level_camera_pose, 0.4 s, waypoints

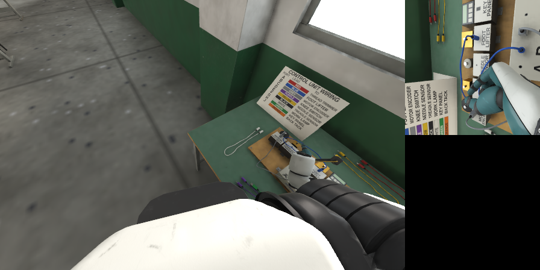R 508 609 313, 39 24 89, 46 79 -41, 0, tips 15 38 124, 16 56 125, 6 44 74, -10 40 66, -21 39 60. Base. Head -12 57. Camera 783, 0 84 54, 100 0 0
R627652328539524589546579459000t500500500i500500500m500500500r500500500l500500500 B500500500 E500500

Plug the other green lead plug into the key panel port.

R618660333528517595514597479000t499500500m499500500l500499500
